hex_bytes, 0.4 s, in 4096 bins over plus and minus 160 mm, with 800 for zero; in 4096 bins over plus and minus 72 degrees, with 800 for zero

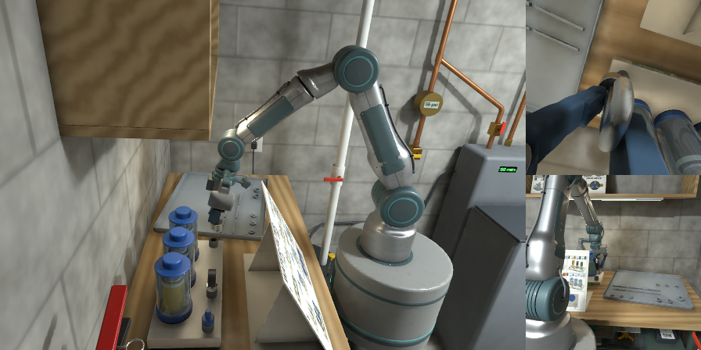R -109 595 937, -20 98 0, 7 1 -100, 11. Base. Camera 720, 3 42 91, 100 -7 0

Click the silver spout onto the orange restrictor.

7E08D2858800800800FFF800800800
